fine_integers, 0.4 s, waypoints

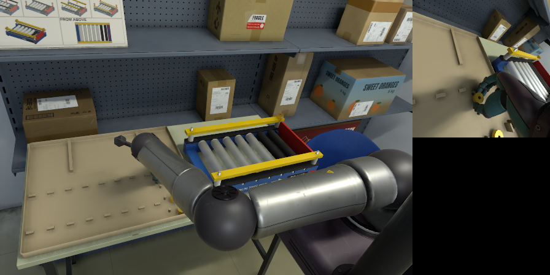R 507 325 22, 0 0 -100, 71 -71 0, 22, tips 15 27 125, 24 64 126, 6 64 125, -10 40 66, -21 39 60. Base. Camera -156 539 710, 71 -38 -59, -39 -91 13
50713,32502,2162,29034,11996,-8,2228,1529,2692,12487,2368,6425,12559,604,6415,12547,-985,4041,6608,-2100,3914,5965,0,0,0

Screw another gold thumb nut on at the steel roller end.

50843,32442,6106,29030,12023,-23,532,1629,4292,11987,2268,5725,12359,606,5876,12301,-982,4040,6146,-2004,3916,5636,-1,-27,1
